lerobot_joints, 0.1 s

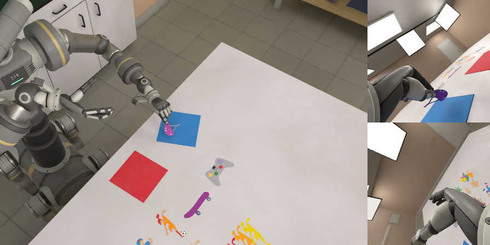R joints 95 22 -54 104 -132 59 -27, 568 102 581, 23 97 12, 91 -17 -38, 81, tips 13 -10 103, 18 89 104, 3 90 105, -11 90 102, -24 88 86. L joints -23 47 14 105 136 -8 -88, 491 410 69, 72 -12 -68, -67 11 -73, 0, tips 12 -34 105, 14 -45 106, 5 -37 58, -8 -35 51, -18 -33 46. Torso joints 304. Camera 1194 -209 1397, -40 42 -82, 70 72 2
{"right_j1.pos": 94.9, "right_j2.pos": 21.5, "right_j3.pos": -54.2, "right_j4.pos": 103.7, "right_j5.pos": -131.9, "right_j6.pos": 59.2, "right_j7.pos": -26.6, "right_grip.pos": 100, "right_thumb_x.pos": 12.5, "right_thumb_y.pos": -10.4, "right_thumb_z.pos": 103.3, "right_index_x.pos": 17.8, "right_index_y.pos": 89.0, "right_index_z.pos": 104.3, "right_middle_x.pos": 3.3, "right_middle_y.pos": 89.6, "right_middle_z.pos": 105.3, "right_ring_x.pos": -10.5, "right_ring_y.pos": 89.9, "right_ring_z.pos": 102.2, "right_little_x.pos": -23.7, "right_little_y.pos": 87.8, "right_little_z.pos": 85.8, "left_j1.pos": -22.6, "left_j2.pos": 46.6, "left_j3.pos": 14.1, "left_j4.pos": 105.3, "left_j5.pos": 135.5, "left_j6.pos": -7.6, "left_j7.pos": -88.2, "left_grip.pos": 0, "left_thumb_x.pos": 12.5, "left_thumb_y.pos": -34.3, "left_thumb_z.pos": 105.2, "left_index_x.pos": 13.6, "left_index_y.pos": -45.2, "left_index_z.pos": 106.0, "left_middle_x.pos": 5.4, "left_middle_y.pos": -36.6, "left_middle_z.pos": 57.7, "left_ring_x.pos": -8.2, "left_ring_y.pos": -34.6, "left_ring_z.pos": 50.9, "left_little_x.pos": -17.8, "left_little_y.pos": -33.3, "left_little_z.pos": 46.3, "t1.pos": 304.5}

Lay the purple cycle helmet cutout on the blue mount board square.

{"right_j1.pos": 94.9, "right_j2.pos": 21.5, "right_j3.pos": -54.2, "right_j4.pos": 103.7, "right_j5.pos": -131.9, "right_j6.pos": 59.2, "right_j7.pos": -26.6, "right_grip.pos": 100, "right_thumb_x.pos": 12.5, "right_thumb_y.pos": -10.3, "right_thumb_z.pos": 103.3, "right_index_x.pos": 17.8, "right_index_y.pos": 89.0, "right_index_z.pos": 104.3, "right_middle_x.pos": 3.3, "right_middle_y.pos": 89.6, "right_middle_z.pos": 105.3, "right_ring_x.pos": -10.6, "right_ring_y.pos": 89.9, "right_ring_z.pos": 102.2, "right_little_x.pos": -23.7, "right_little_y.pos": 87.8, "right_little_z.pos": 85.8, "left_j1.pos": -20.3, "left_j2.pos": 42.4, "left_j3.pos": 13.7, "left_j4.pos": 102.1, "left_j5.pos": 133.6, "left_j6.pos": -11.0, "left_j7.pos": -90.3, "left_grip.pos": 1, "left_thumb_x.pos": 12.8, "left_thumb_y.pos": -42.5, "left_thumb_z.pos": 102.6, "left_index_x.pos": 14.6, "left_index_y.pos": -37.2, "left_index_z.pos": 103.2, "left_middle_x.pos": 5.3, "left_middle_y.pos": -36.6, "left_middle_z.pos": 58.4, "left_ring_x.pos": -8.2, "left_ring_y.pos": -34.7, "left_ring_z.pos": 50.6, "left_little_x.pos": -17.6, "left_little_y.pos": -33.3, "left_little_z.pos": 46.2, "t1.pos": 304.5}
